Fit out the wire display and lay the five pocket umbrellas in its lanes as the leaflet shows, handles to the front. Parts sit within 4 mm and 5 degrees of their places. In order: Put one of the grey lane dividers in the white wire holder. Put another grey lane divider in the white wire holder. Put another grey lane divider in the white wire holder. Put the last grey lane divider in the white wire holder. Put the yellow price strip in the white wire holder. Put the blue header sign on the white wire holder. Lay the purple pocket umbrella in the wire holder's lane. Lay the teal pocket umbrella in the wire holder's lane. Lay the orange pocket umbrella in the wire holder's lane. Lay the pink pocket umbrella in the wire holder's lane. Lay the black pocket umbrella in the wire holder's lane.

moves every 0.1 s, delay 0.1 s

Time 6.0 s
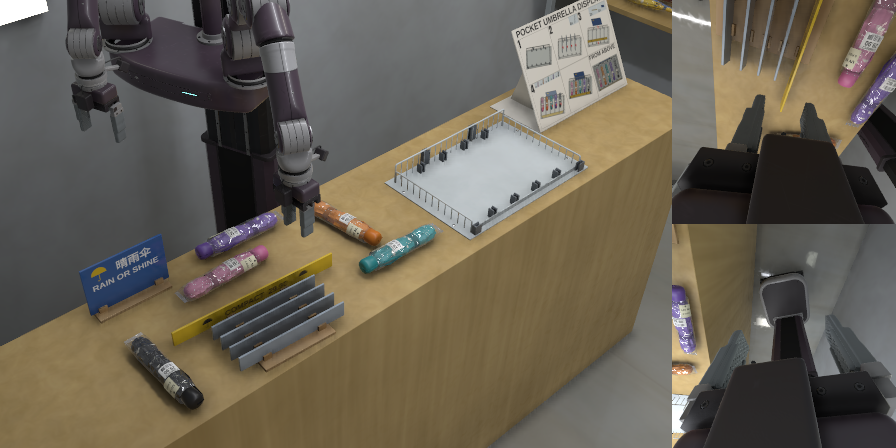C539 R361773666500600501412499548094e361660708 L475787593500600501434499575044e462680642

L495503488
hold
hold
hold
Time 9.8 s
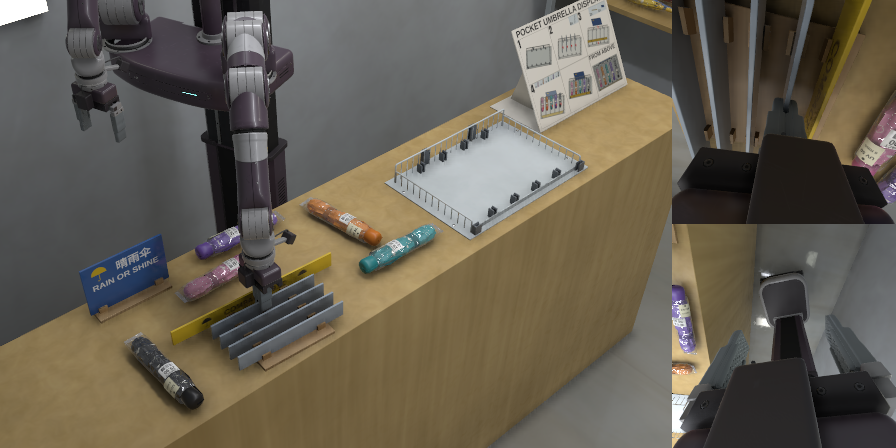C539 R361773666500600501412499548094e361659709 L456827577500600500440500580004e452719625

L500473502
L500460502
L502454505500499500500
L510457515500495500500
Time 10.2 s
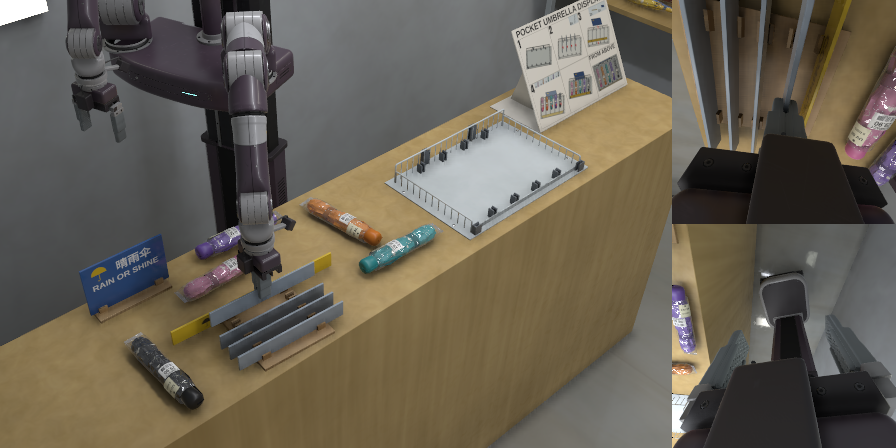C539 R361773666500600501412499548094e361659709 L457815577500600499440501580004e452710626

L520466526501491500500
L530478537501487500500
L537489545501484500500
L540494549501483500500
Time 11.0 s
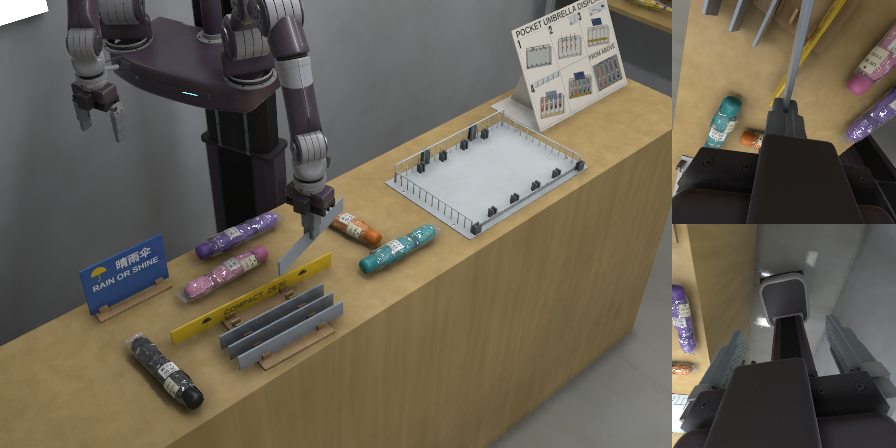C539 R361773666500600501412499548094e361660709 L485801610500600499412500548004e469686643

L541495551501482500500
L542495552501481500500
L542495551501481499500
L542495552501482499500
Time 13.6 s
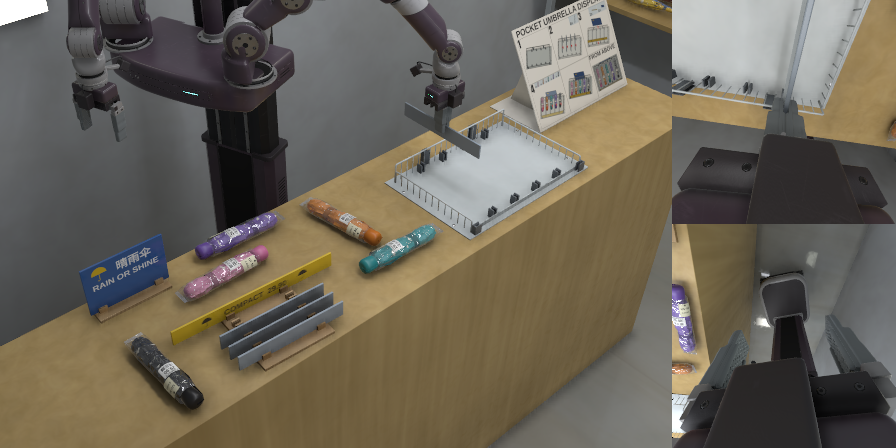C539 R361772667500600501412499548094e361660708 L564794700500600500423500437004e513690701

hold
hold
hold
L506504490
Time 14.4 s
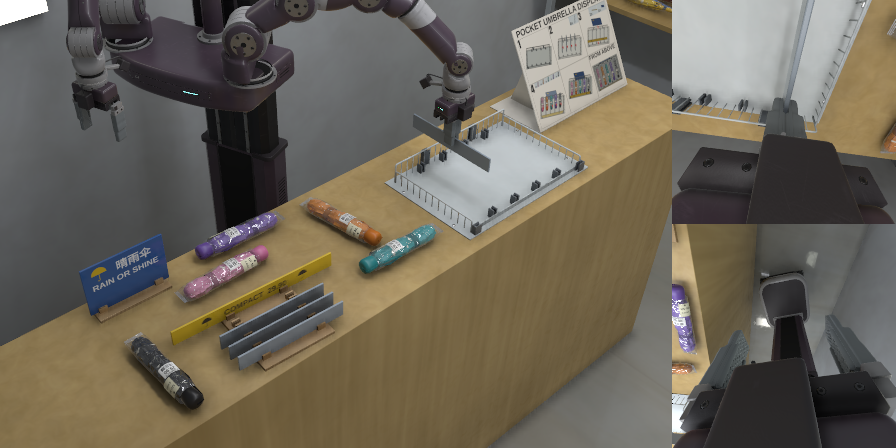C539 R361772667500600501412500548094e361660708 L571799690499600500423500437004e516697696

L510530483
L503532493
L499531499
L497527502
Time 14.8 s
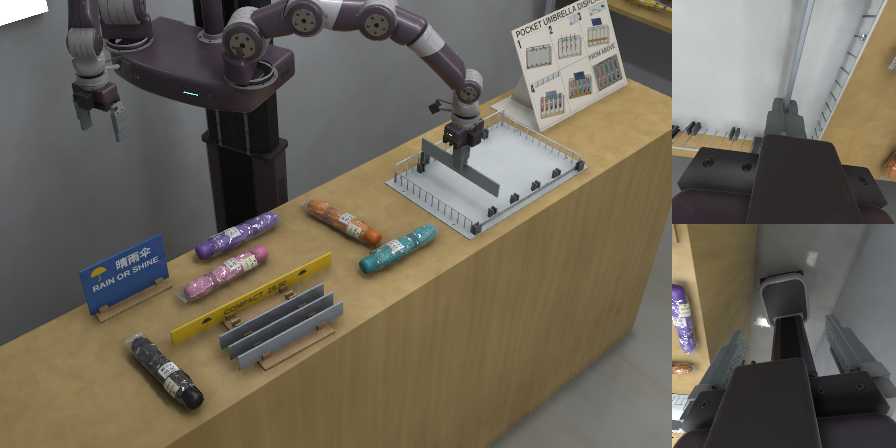C539 R361772667500600501412500548094e361660709 L575813683499600500423500437004e521711691

L496522503
L498512502
hold
hold
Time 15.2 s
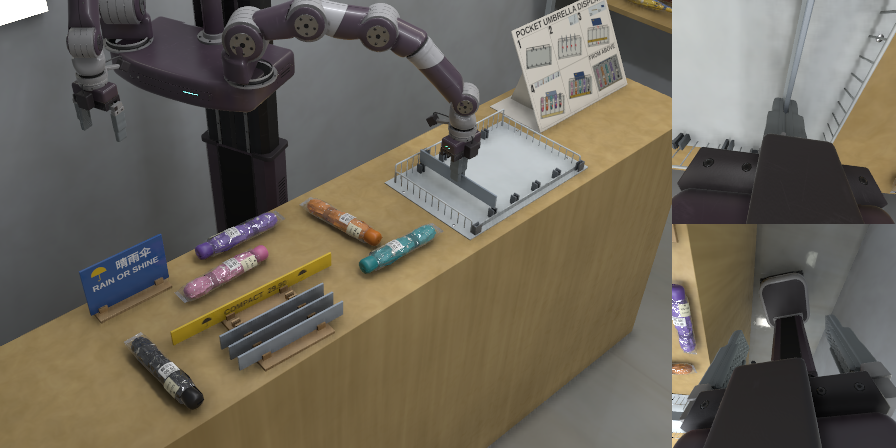C539 R361772667500600501412499548094e361660709 L574821684500600500423500437004e522718691

hold
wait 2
L498500501
L498502502
L498503501
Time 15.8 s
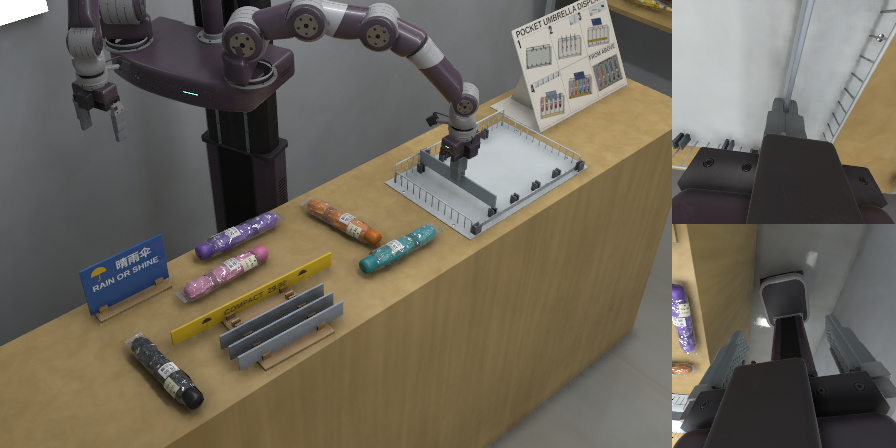C539 R361772667500600501412499548094e361660709 L574821684500600500423500437004e522718691

L498504500
L498504500
L498505501
L498505501
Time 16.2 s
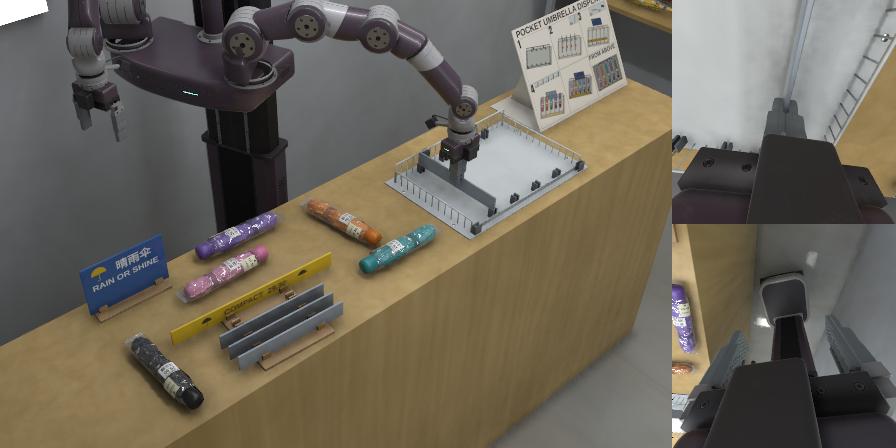C539 R361772667500600501412499548094e361660708 L574823684500600500423500436004e522719691

L498505500
L498504500
L498504501
L498504501
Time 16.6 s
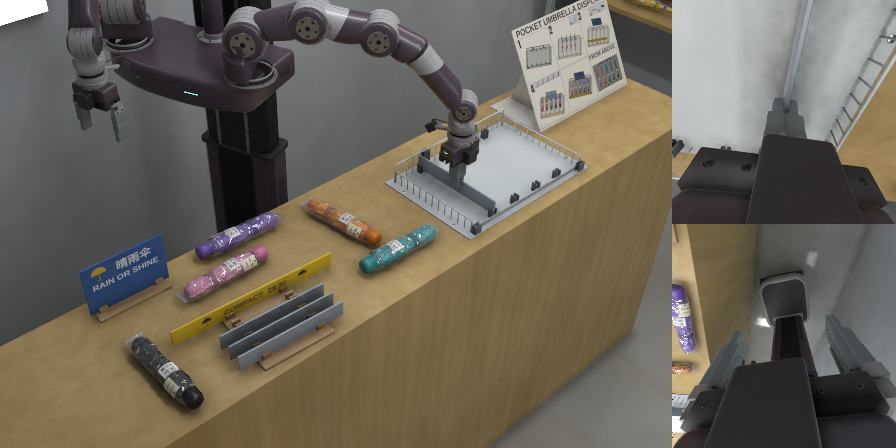C539 R361772667500600501412499548094e361660708 L574825684500600500423500436004e522722691

L498505500
L498505500
L498503500
hold
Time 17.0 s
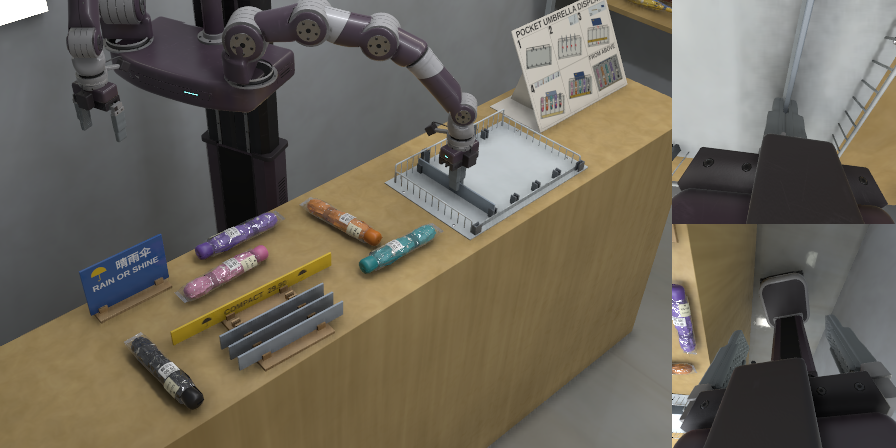C539 R361772667500600501412499548094e361660708 L574828684500600500423500436004e523724691

hold
hold
L498501501500500500510
L498501501500500500509
hold
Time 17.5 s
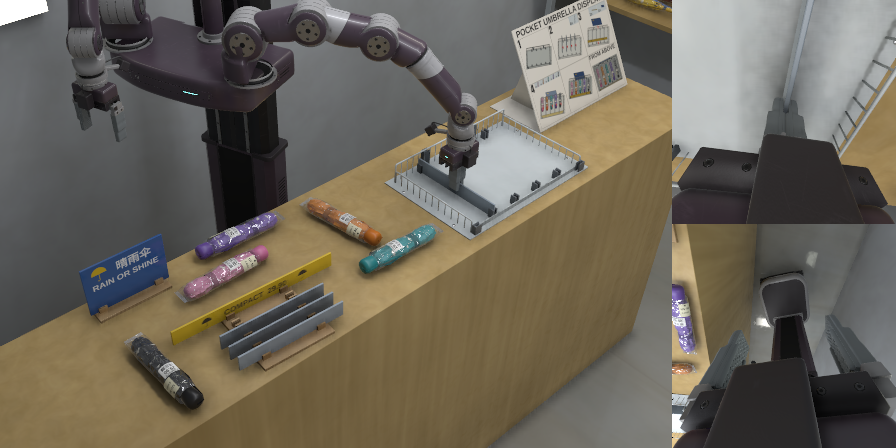C539 R361772667500600501412499548094e361660708 L574828684500600500423500436006e523724691

hold
L499498500
hold
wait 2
L499486500
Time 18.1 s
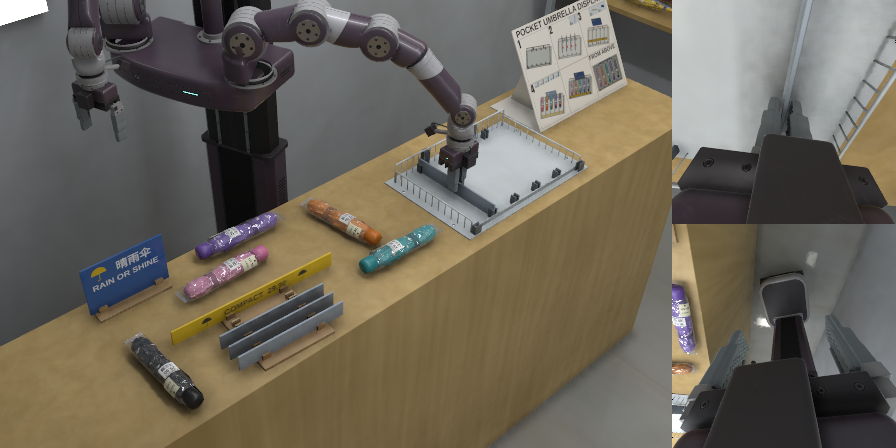C539 R361772667500600501412499548094e361660708 L574828685500600500423500436013e523724691

L498472499
L494461495500503500500
L488458488500506501531
L478465476500510501500
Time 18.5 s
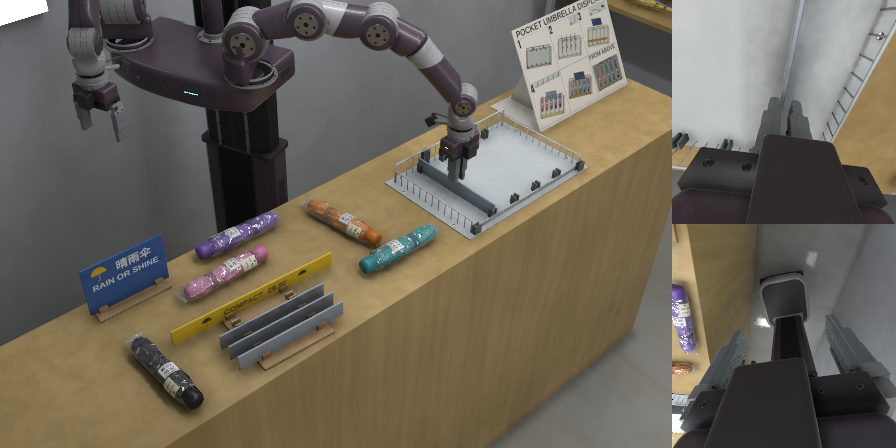C539 R361772667500600501412499548094e361660708 L573818684501600500422501438013e521715691

L467476465500515500500
L460484456500519500500
L457488452500521501500
L456489451500521501500
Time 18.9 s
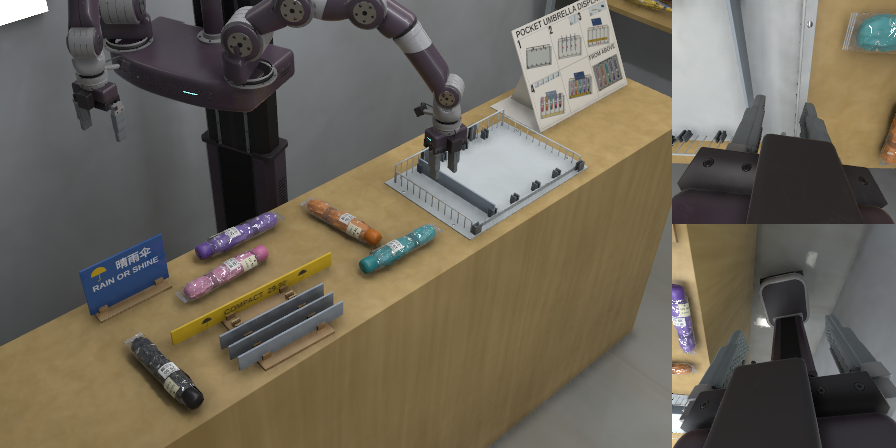C539 R361772667500600501412499548094e361660708 L561807670501600500411501455044e514699683

L455489451500521501500
L454489452500521501500
L455489452499521501500
L455489451499522501500
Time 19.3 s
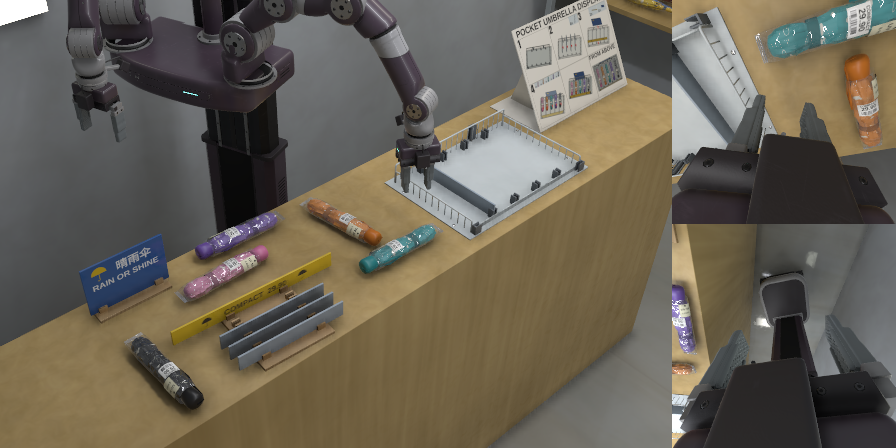C539 R361773667500600501412499548094e361660708 L542803650501600501401501484044e504691670

L455489451500522501500
L455490452500521501500
L454490452499521501500
L455489452499521501500
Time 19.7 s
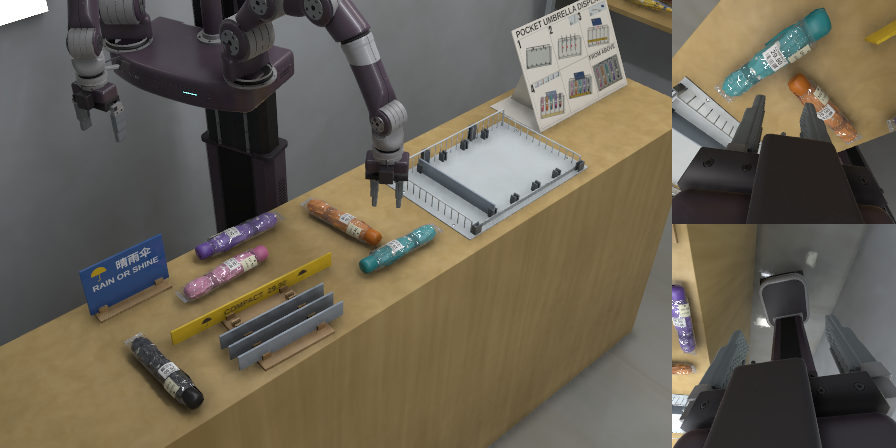C539 R361773667500600501412499548094e361660708 L523799629501600501401501516044e491686658

L456489453499521501500
L456489453499521501500
L456490453500521501500
L455489452500522501500
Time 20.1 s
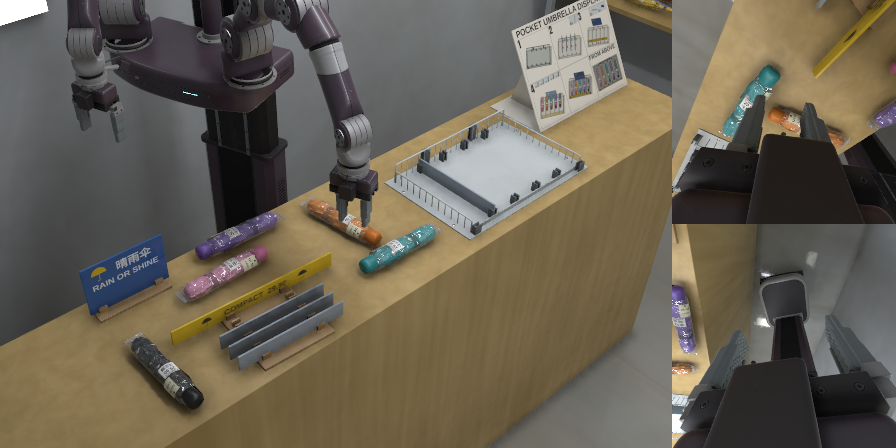C539 R361773666500600501412499548094e361660708 L504795609501600501411501545044e479685648

L455489452499521501500
L458490455499519501500
L461491460499518501500
L470492470499514500500
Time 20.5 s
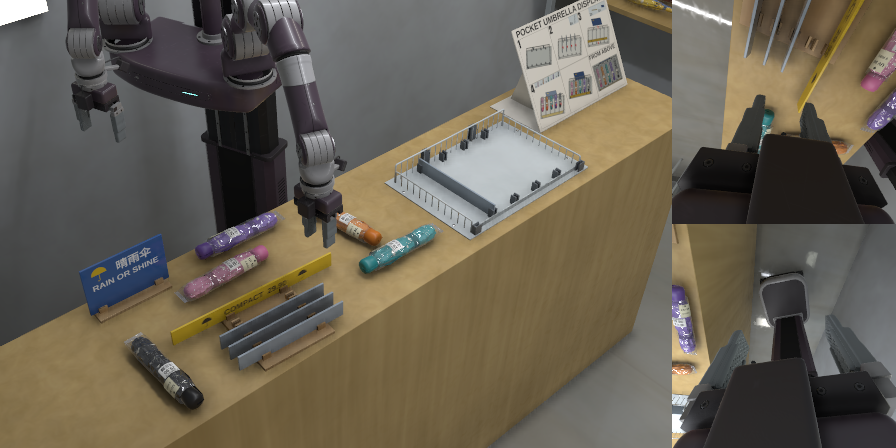C539 R361773666500600501412499548094e361660709 L485791589501600501429500570044e467689638

L479494479499510500500
L489496490499505501500
L496498498499502501500
hold
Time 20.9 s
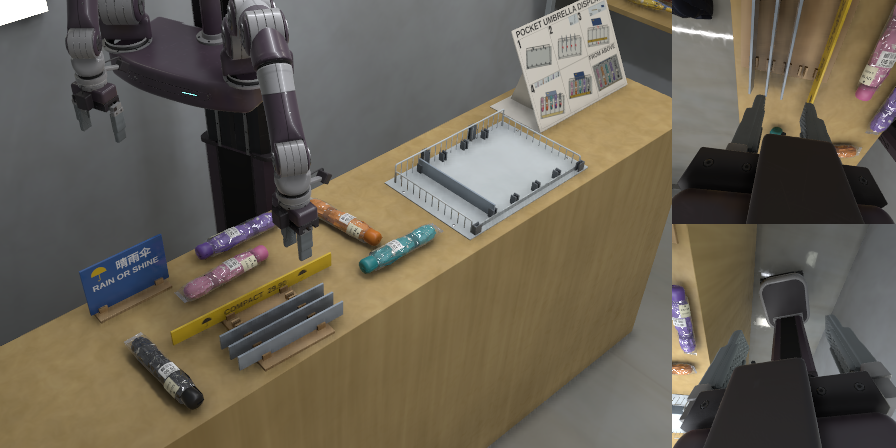C539 R361773666500600501412499548094e361659709 L476789579500600501440500580044e462692634

hold
hold
L499499501
hold
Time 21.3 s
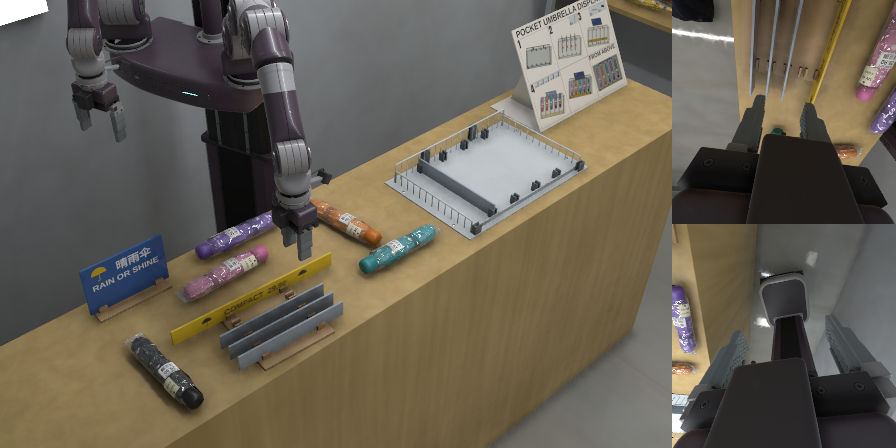C539 R361773666500600501412499548094e361660709 L476788579500600500441500581044e462692634

L500499502
hold
hold
hold
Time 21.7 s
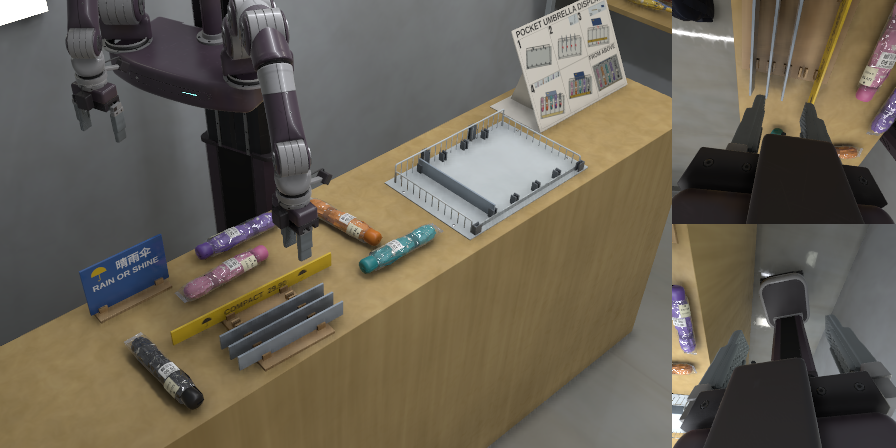C539 R361773666500600501412499548094e361660709 L476789579500600500441500581044e462692634

L493507498500500500480
L486517493
L479527488
L476532486
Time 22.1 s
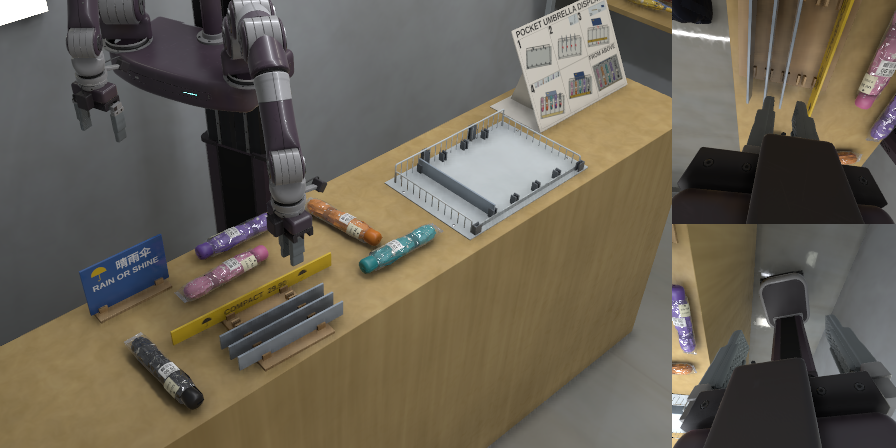C539 R361773667500600501412499548094e361660709 L472794577500600500441500581024e461695632

L477535487
L480534490
L486531494
L492529497
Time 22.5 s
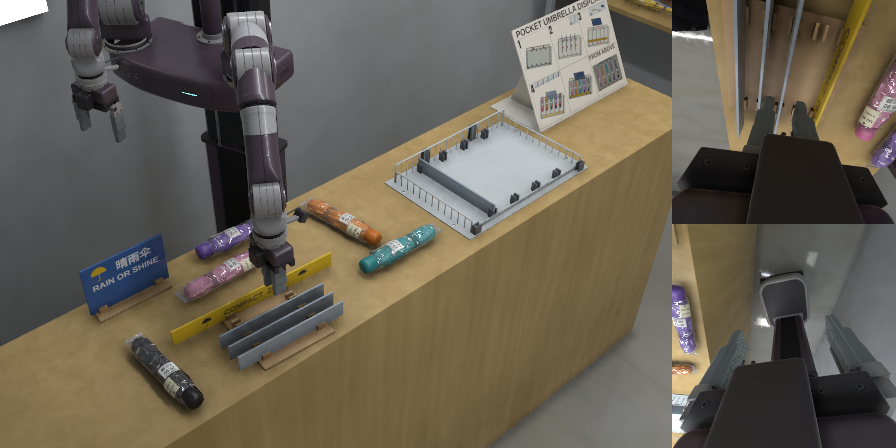C539 R361773666500600501412499548094e361659709 L463809571500600501441499581024e456709626

L495529499
L498529500
L499525501
L500521501
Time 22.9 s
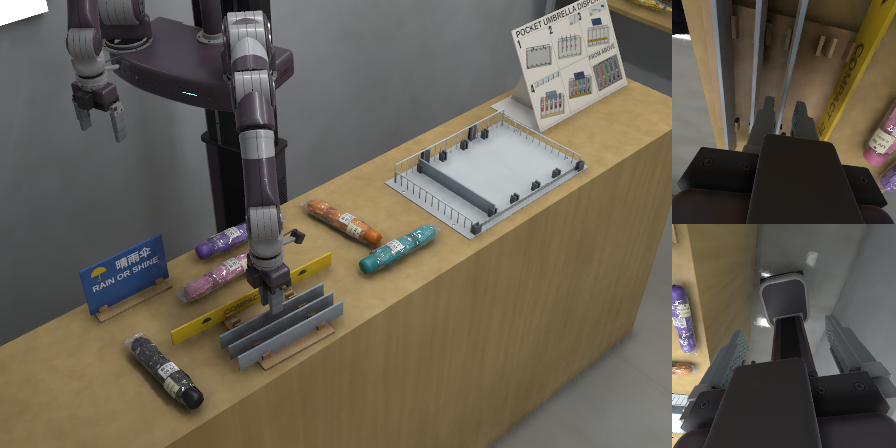C539 R361773666500600501412500548094e361659709 L462822570500600501441499581024e455721624

L500513501
hold
L499500502
L499499502
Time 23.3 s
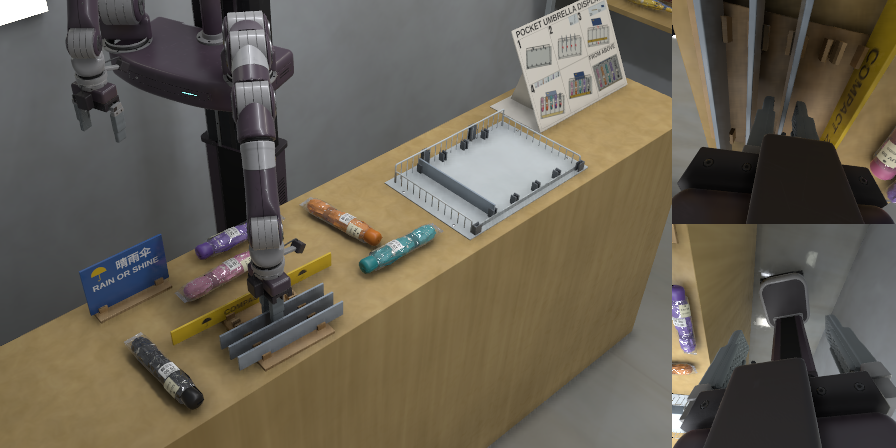C539 R361773666500600501412499548094e361659709 L462827570500600500441500581024e455726624

hold
L500498501500500500476
L500499501
hold
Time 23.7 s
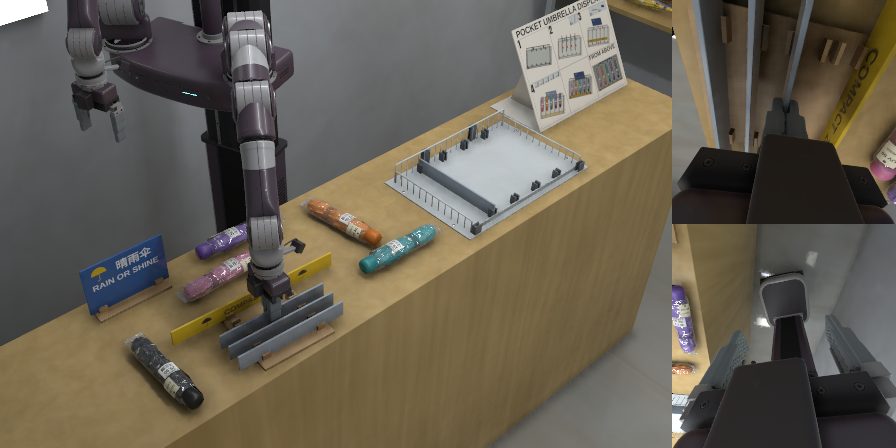C539 R361773666500600501412499548094e361659709 L462827570500600500441500581004e455727624

hold
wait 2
L500486502
L500471502
L501458503
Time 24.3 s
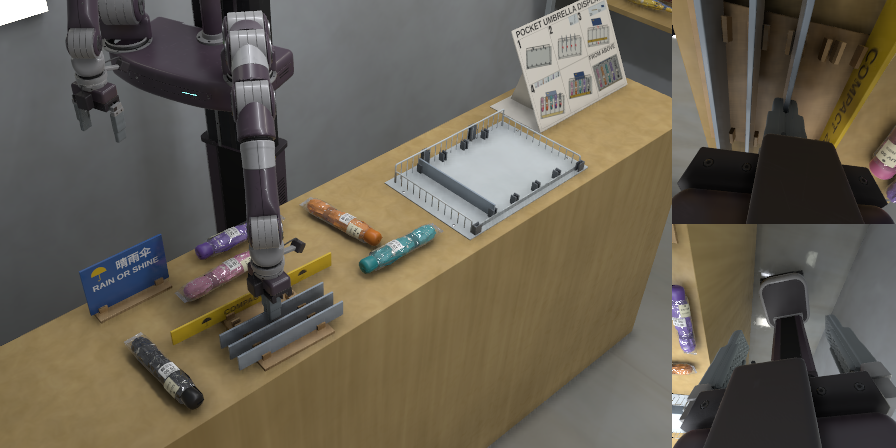C539 R361773666500600501412499548094e361660709 L462825570500600500441500581004e455725624

L503453507500498500500
L511457518500494500500
L521467530501491500500
L531479542501487500500
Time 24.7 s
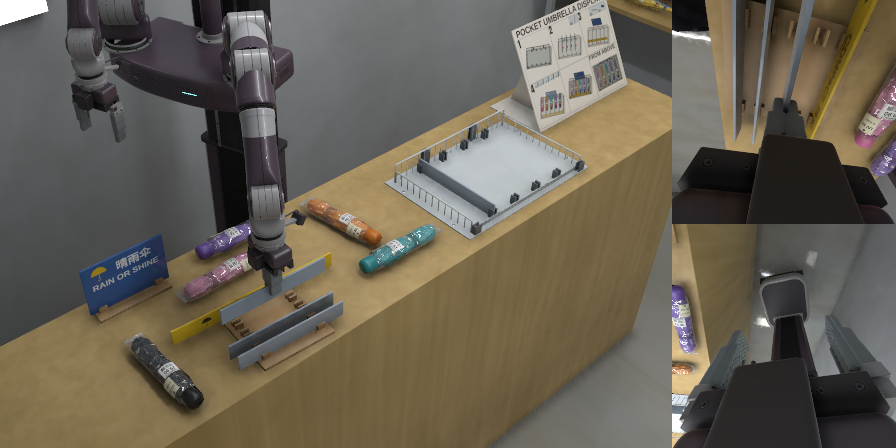C539 R361773666500600501412499548094e361659709 L464808573500600499437501578004e456707627

L537490551501483500500
L540494556501482500500
L540495556501482500500
Re500500500 L539494555501482500500e527479522
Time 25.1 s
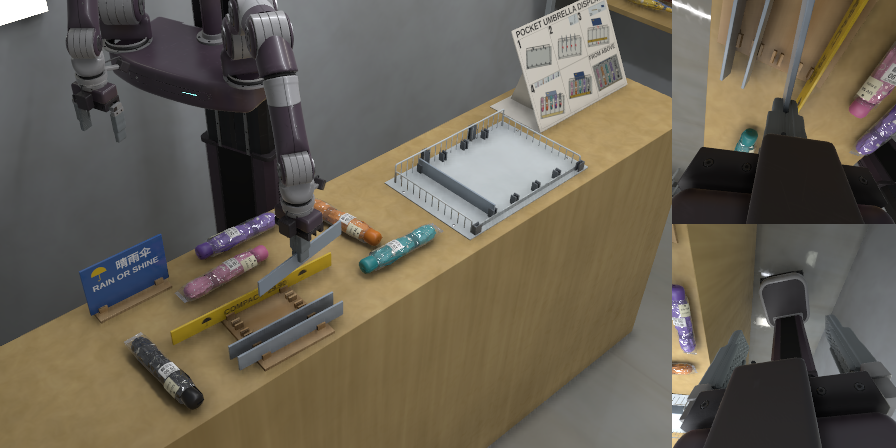C539 R361773666500600501412499548094e362660709 L479802592500600499421500562004e465693637

L539495555501482500500
L540495556501481500500
L540495556501481500500
L540495556501482499500
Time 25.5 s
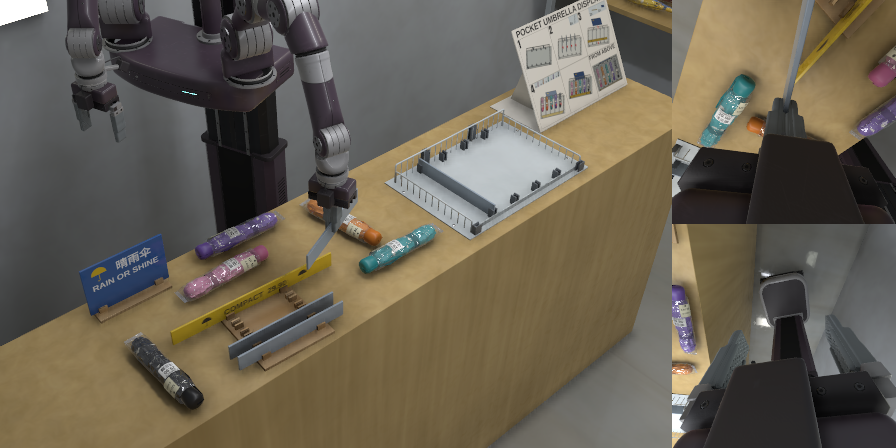C539 R361773666500600501412500548094e361660708 L497801615499600499408500539004e478685648

L540495557501482499500
L540495557501481500500
L540495556501481500500
L540495555502482499500
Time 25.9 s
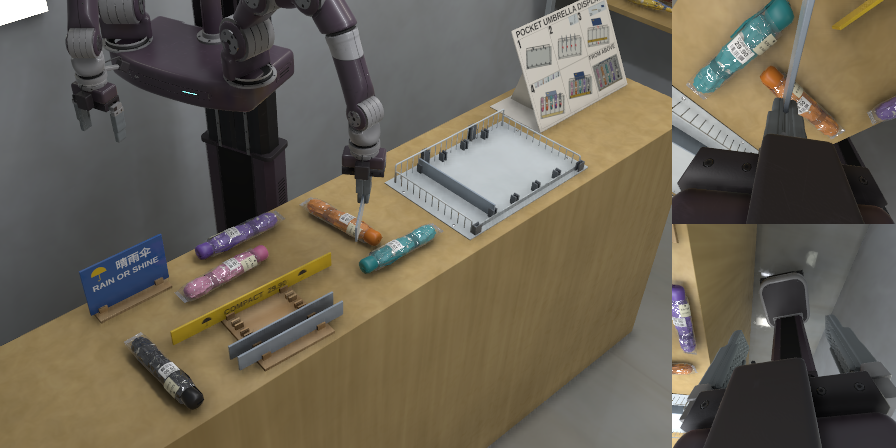C539 R361773666500600501412500548094e361660708 L514799638499600499401499512004e489681662

L540495555502482499500
L540495556501482499500
L540496556501482499500
L539496555501482500500
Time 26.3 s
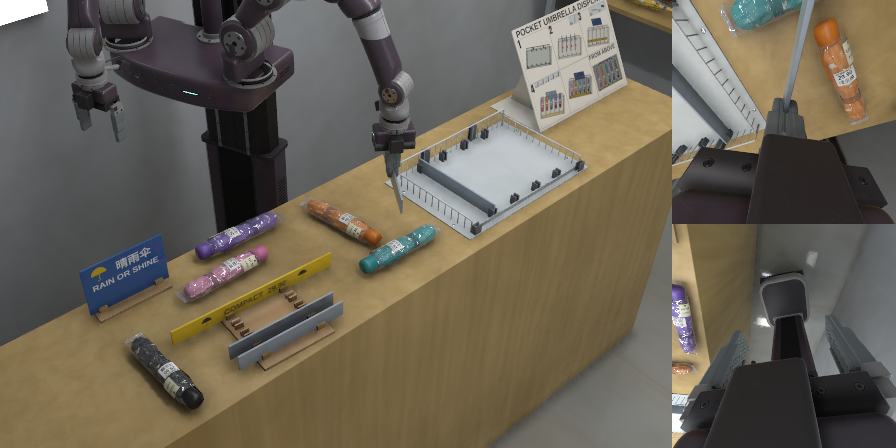C539 R361773667500600501412500548094e361660708 L532797661500600500401500485004e499681677

L540495555501482499500
L540495555501481499500
L539495555501481499500
L537496552501483499500
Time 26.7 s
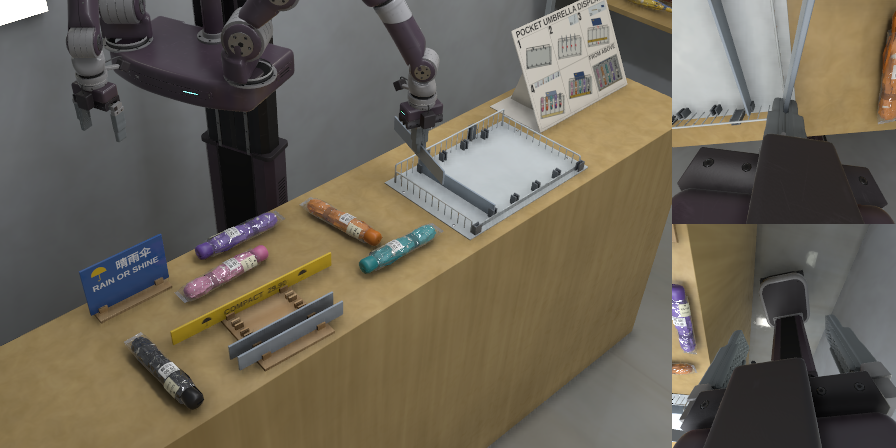C539 R361772667500600501412500548094e361660709 L550796684499600500409499459004e507684691

L533496547501485499500
L525496537501488499500
L517497526501491499500
L509498514
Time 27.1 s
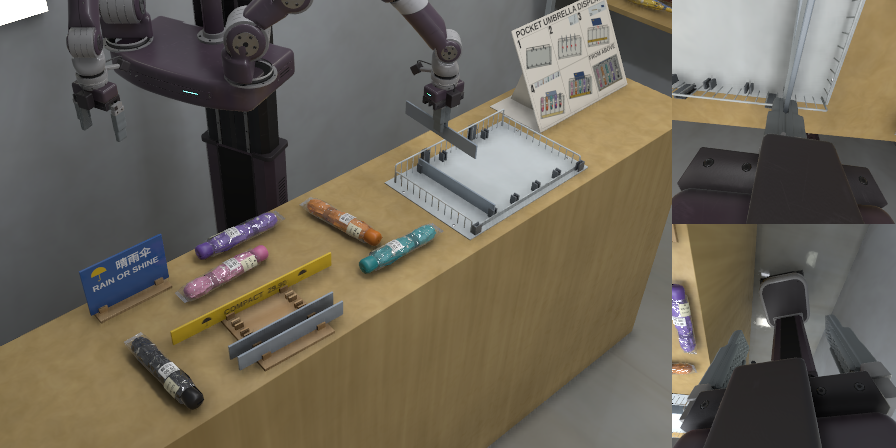C539 R361772667500600501412500548094e361660709 L564794703500600500420499440004e513690702

L502499504500498500500
hold
hold
hold
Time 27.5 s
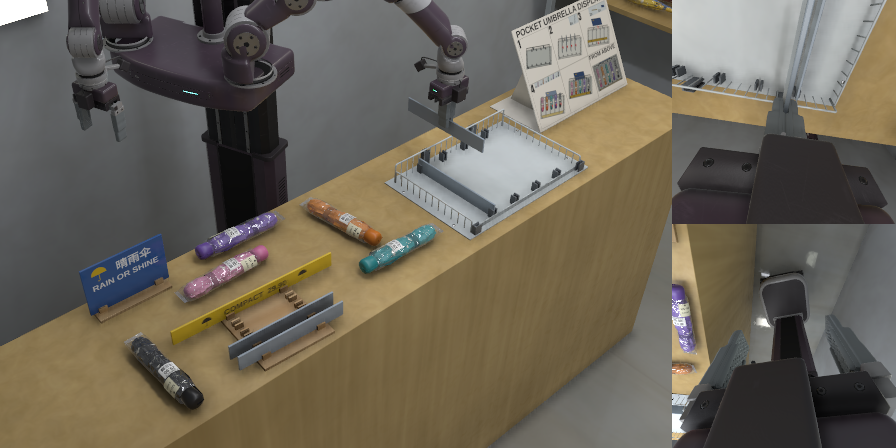C539 R361772667500600501412500548094e361660709 L567794706500600500423500436004e514692704

hold
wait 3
L498498499 B496502500
B486507500
B473515500
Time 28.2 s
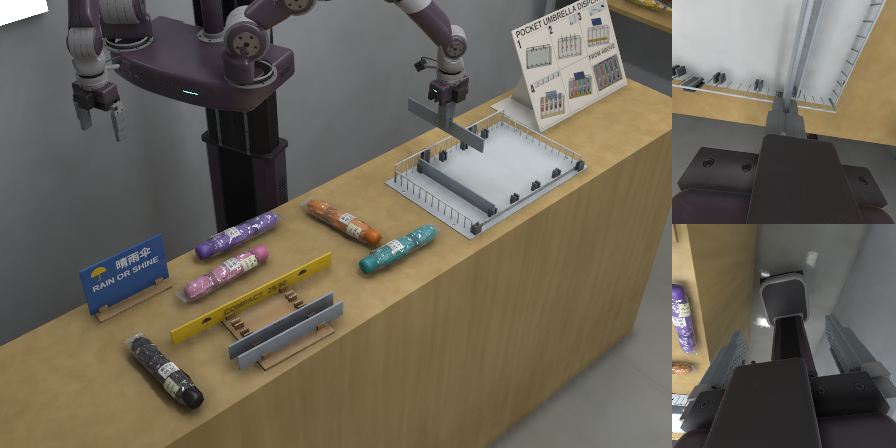C539 R361773667500600501412500548094e362660709 L567794706500600500423500436004e515692705

L504502504 B461521500
B454524500
B454525500
B460522500
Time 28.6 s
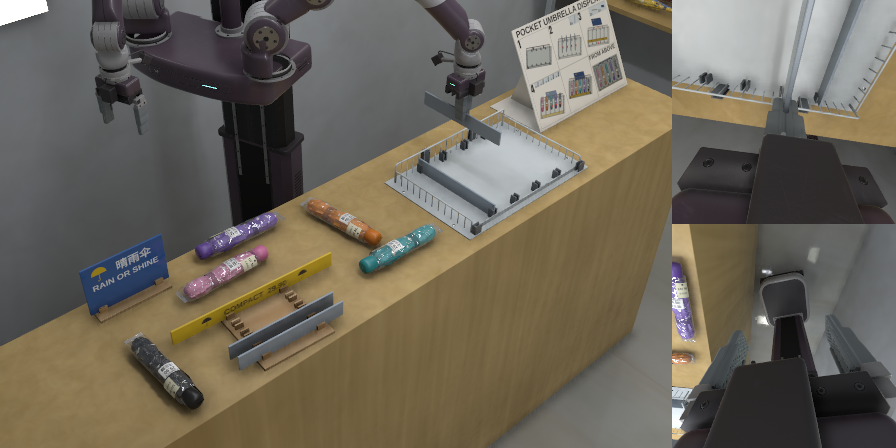C539 R376773677500600501412500548094e377659719 L582794716500600500423500436004e530692714

B469516500
B484508500
hold
hold
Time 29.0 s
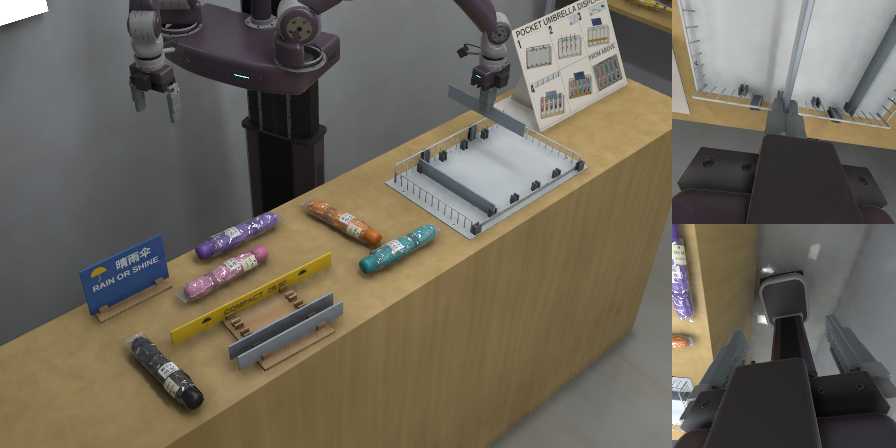C539 R390772686499600501412499548094e389660726 L596795725499600500423499436004e542691722

hold
hold
L504501503500500500500
L502500502
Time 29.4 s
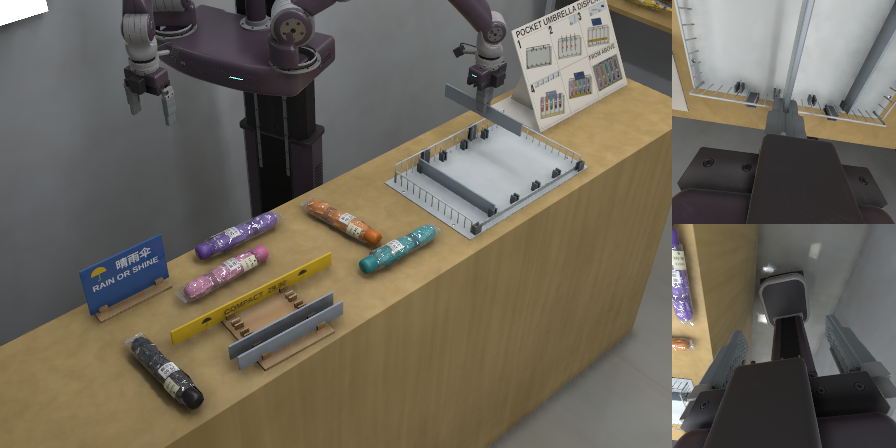C539 R388773684500600501412500548094e389660727 L594794724500600500423500436004e542692722

hold
hold
L496498499
hold
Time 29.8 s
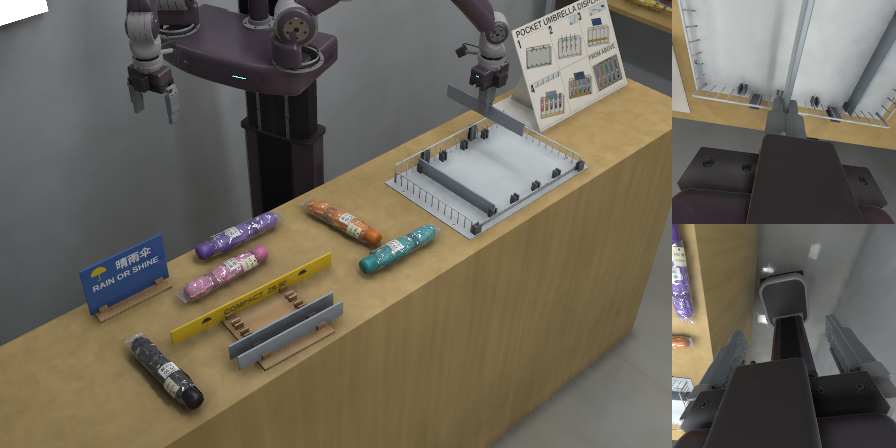C539 R389772685500600501412499548094e389660727 L595794724500600500423500436004e542692722

L505502495
L514507486
L521513477
L526519471
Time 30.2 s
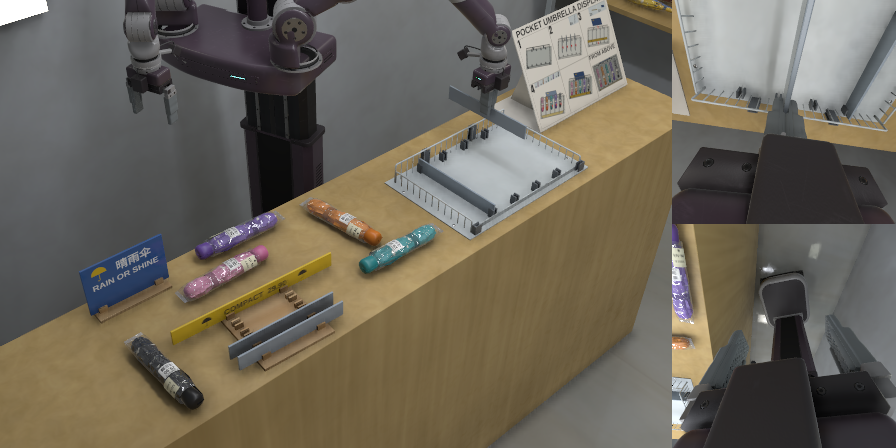C539 R388772685500600501412500548094e389660727 L597796721500600500423500436004e544695720

L523524474
L514528483
L506530492
L501531498
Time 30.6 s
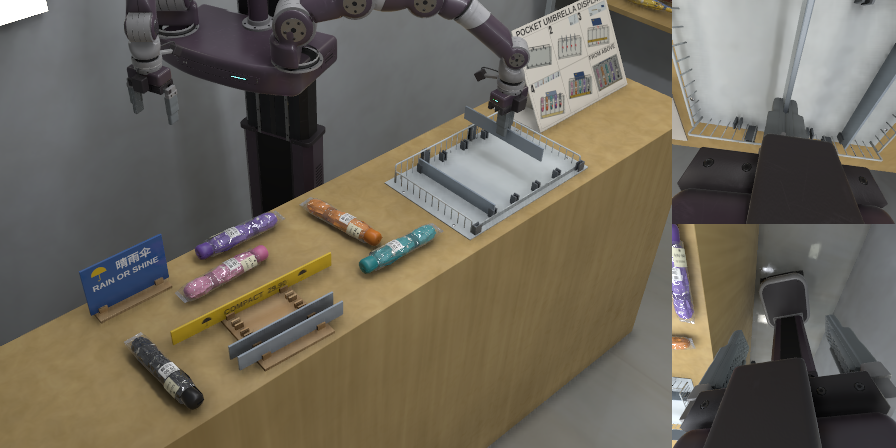C539 R389772685500600501412499548094e389660727 L607806711499600501423500436004e549710715

L498528501
L497524503
L497515503
hold
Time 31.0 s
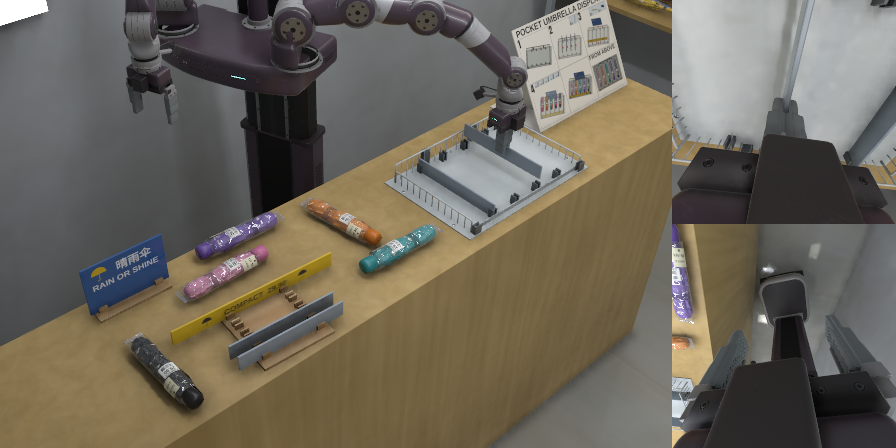C539 R388772685500600501412500548094e389660727 L607819711499600500423500436004e551721714

L498500500
hold
hold
hold
L498501501
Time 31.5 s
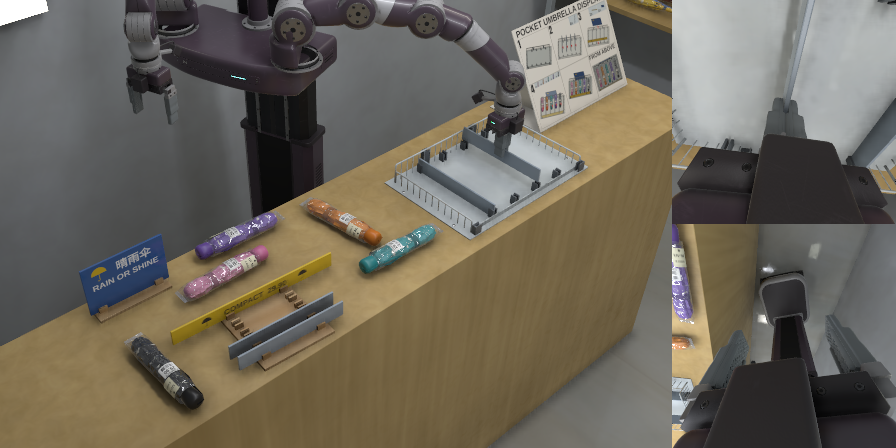C539 R388772685500600501412499548094e389660727 L607821711500600500423500436004e551722715

L498503501
L498504500
L498504500
L498504500
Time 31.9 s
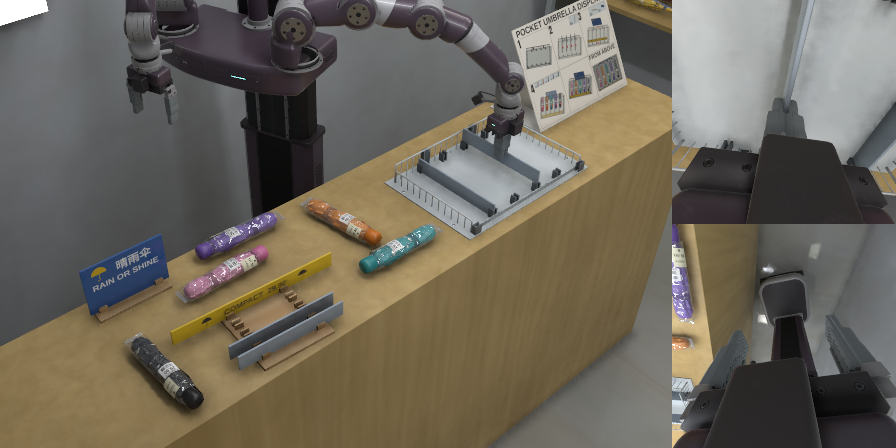C539 R389772685500600501412499548094e389660727 L606822711500600500423500436004e551723715

L498505500
L498505500
L498504500
L498504500
